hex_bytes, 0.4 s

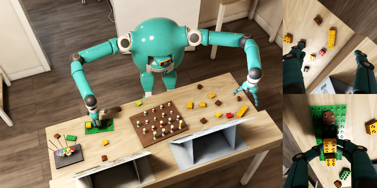R -382 1550 968, -1 100 -2, 14 -2 -99, 25, tips 0 -21 144, 12 22 146, -12 21 146. L 566 1454 1050, 1 100 0, 77 -1 -64, 126, tips 0 75 145, 12 -74 147, -12 -74 147. Base. Camera 2362, -5 79 61, 100 6 0

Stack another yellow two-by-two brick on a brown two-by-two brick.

8037FE875800800800EAB800800800800800800800800800800800800800800800000800800800800800800800800800800800800
